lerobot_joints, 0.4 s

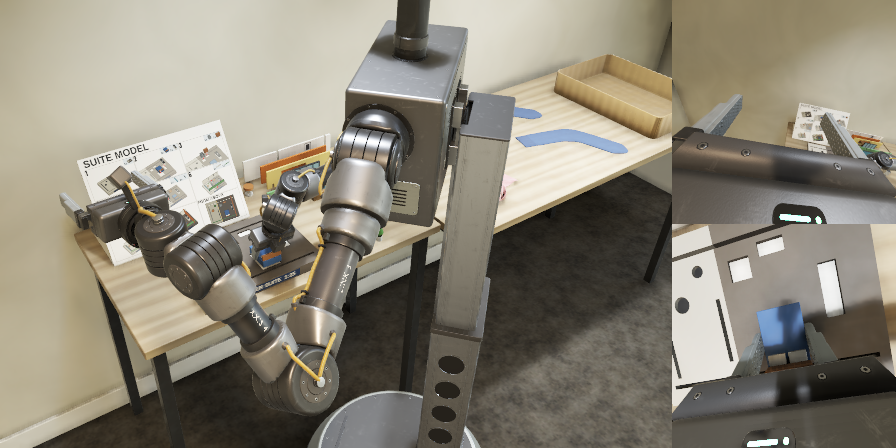R joints 19 12 -57 93 -35 -98 -50, 420 -111 856, 34 -29 -89, -66 -75 -1, 55. L joints 2 56 50 125 -65 12 -99, 465 442 1406, 82 -56 -7, -57 -82 -6, 110. Torso joints 933. Base. Camera -134 1226 2022, 21 -77 -60, -97 -26 1
{"right_j1.pos": 18.8, "right_j2.pos": 12.1, "right_j3.pos": -56.8, "right_j4.pos": 93.4, "right_j5.pos": -34.7, "right_j6.pos": -97.6, "right_j7.pos": -50.1, "right_grip.pos": 50, "left_j1.pos": 2.2, "left_j2.pos": 56.5, "left_j3.pos": 50.3, "left_j4.pos": 125.0, "left_j5.pos": -64.7, "left_j6.pos": 12.2, "left_j7.pos": -98.6, "left_grip.pos": 100, "t1.pos": 933.0, "forward.pos": 0.0, "left.pos": 0.0, "turn_left.pos": 0.0}

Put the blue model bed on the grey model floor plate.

{"right_j1.pos": 19.0, "right_j2.pos": 11.6, "right_j3.pos": -56.5, "right_j4.pos": 92.7, "right_j5.pos": -34.8, "right_j6.pos": -97.9, "right_j7.pos": -50.5, "right_grip.pos": 41, "left_j1.pos": 2.2, "left_j2.pos": 56.5, "left_j3.pos": 50.3, "left_j4.pos": 125.0, "left_j5.pos": -64.7, "left_j6.pos": 12.2, "left_j7.pos": -98.6, "left_grip.pos": 100, "t1.pos": 933.1, "forward.pos": 0.3, "left.pos": 0.0, "turn_left.pos": 0.0}
